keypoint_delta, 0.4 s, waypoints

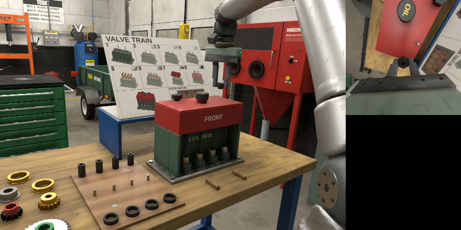R 167 117 872, 0 100 0, -87 0 50, 29. Base. Camera 366, 1 26 97, 100 -4 0

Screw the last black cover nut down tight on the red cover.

R441501488479500521524500481 B500500500
